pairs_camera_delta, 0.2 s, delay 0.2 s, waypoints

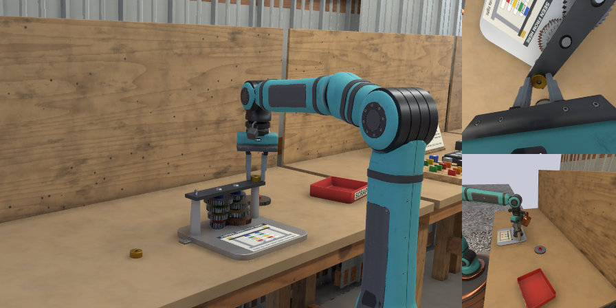R 69 61 1670, -3 98 20, -100 -3 -3, 29. Camera 525, 3 -98 -20

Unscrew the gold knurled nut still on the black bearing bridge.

position x=-1 y=+0 z=+0 rotation rx=+1.0 ry=-32.6 rz=-6.6 grip=-28
